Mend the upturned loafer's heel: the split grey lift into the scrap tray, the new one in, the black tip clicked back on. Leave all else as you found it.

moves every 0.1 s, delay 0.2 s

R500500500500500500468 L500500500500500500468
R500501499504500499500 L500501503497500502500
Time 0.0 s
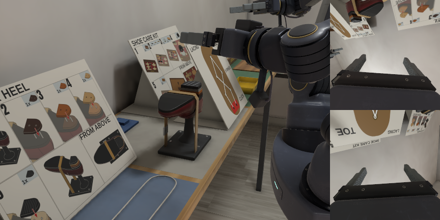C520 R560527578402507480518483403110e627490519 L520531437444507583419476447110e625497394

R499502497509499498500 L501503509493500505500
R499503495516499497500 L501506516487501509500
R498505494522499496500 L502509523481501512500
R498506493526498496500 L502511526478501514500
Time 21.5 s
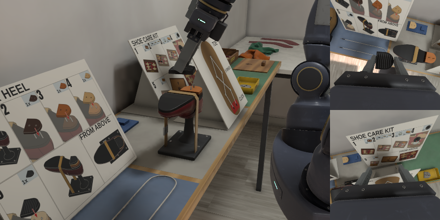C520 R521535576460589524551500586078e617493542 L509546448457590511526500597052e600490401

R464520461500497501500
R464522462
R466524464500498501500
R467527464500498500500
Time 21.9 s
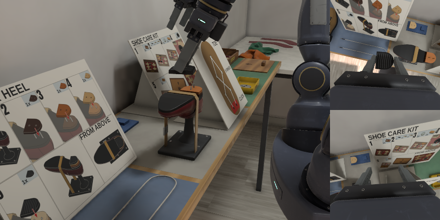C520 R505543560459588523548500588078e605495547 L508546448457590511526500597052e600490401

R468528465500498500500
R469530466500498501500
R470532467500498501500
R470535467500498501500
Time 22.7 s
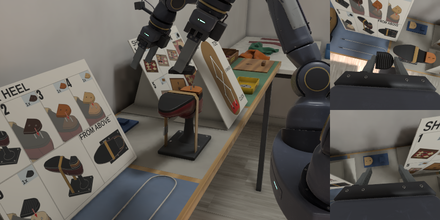C520 R478569532457588520544500590078e572503547 L508546448457590511526500597052e600490401

R476540474500498501500
R476544475
R477542480
R480539488501499501500
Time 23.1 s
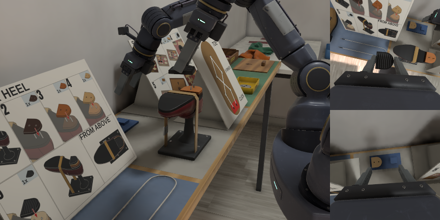C520 R466587521456588520541500591078e557512542 L508546448457590511526500597052e600490401

R483532498
R489522503
R493513503
R497506502
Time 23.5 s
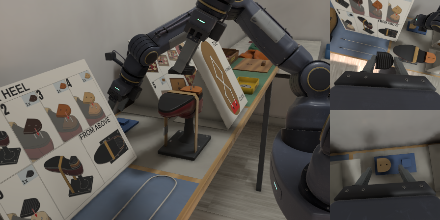C520 R458602517456587520541500591078e547520538 L508546448457590511526500597052e600490401

R499502501
hold
hold
hold
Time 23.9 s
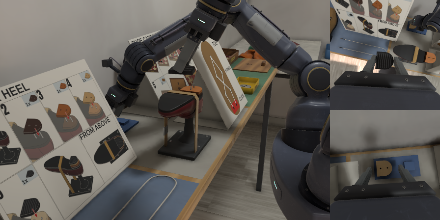C520 R456605518455587520540500591078e546521538 L508546448457590511526500597052e600490401

hold
R501500500
hold
hold
R501499500
hold
hold
hold
R501499501
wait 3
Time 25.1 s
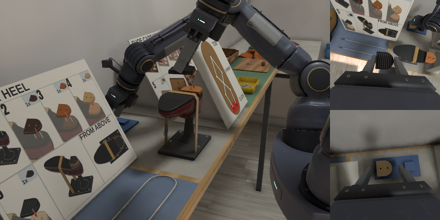C520 R456605518455587520540500591078e546521538 L508546448457590511526500597052e600490401

R497506500499500499490
R493514501e490514502
R494517501e490514502
R497513501
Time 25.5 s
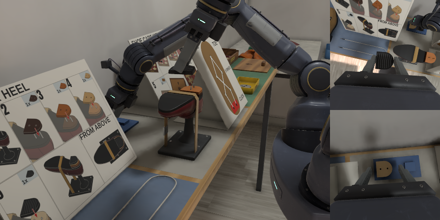C520 R455608518456588519540500592077e544523538 L508546448457590511526500597052e600490401

R500506500
hold
hold
R501499500500499500460
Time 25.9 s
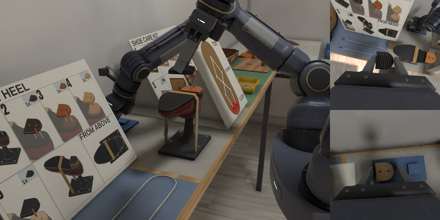C520 R454611518456588519540500591068e543526538 L508546448457590511526500597052e600490401

R501499500500499500460
R501499500500500500460
R501499500500500500460
R501500500500500500490
R501500500500500501490
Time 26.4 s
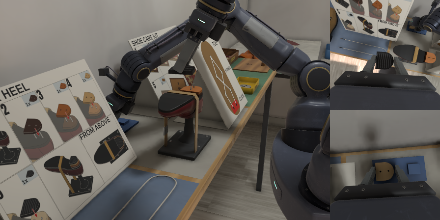C520 R454611518456588519540500592053e543526538 L508546448457590511526500597052e600490401

R501500500500500501490
R501500500500500500500
hold
hold
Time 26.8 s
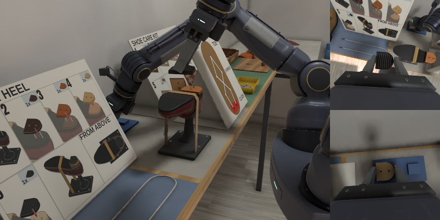C520 R454611518456588519540500592053e543525538 L508546448457590511526500597052e600490401

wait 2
R501490500
R501479500
R503467499
R507462499
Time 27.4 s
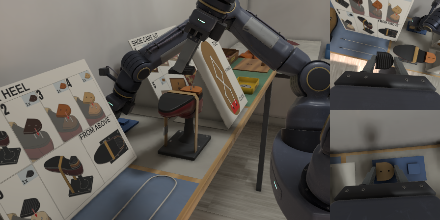C520 R454609518456588519540500592053e544524539 L508546448458590511526500597052e600490401

R514455498
R522452498
R530455496
R536459495e531475507
